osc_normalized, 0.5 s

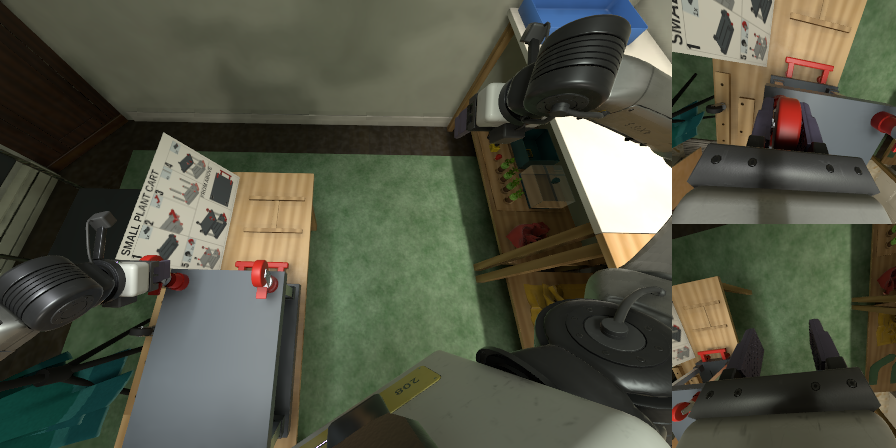R 369 -416 529, 37 -21 -91, -49 -87 0, 58. L 464 261 384, 29 -17 -94, -50 -87 0, 26. Base. Head -29 69. Camera 209 -27 868, 32 -17 -93, -48 -88 0

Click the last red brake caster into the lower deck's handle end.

[0.000, 0.000, 0.000, 0.000, 0.000, 0.000, -0.23, 0.000, 0.001, -0.096, 0.000, 0.000, 0.000, 0.99, 0.000, 0.000, 0.000, 0.000, 0.000]
